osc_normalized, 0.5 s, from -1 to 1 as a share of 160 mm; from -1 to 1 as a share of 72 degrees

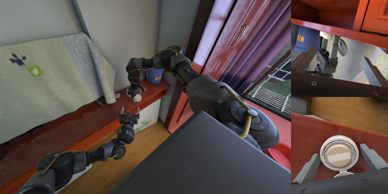R 590 -334 14, 0 0 -100, -44 90 0, 88. L 505 -223 41, 78 -61 -18, 62 79 0, 100. Camera 113 -50 612, 53 -42 -73, -62 -79 0

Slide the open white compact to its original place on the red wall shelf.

[0.001, 0.000, -0.003, 0.000, 0.000, 0.000, -0.23, 0.000, 0.000, 0.000, 0.000, 0.000, 0.000, -0.81]
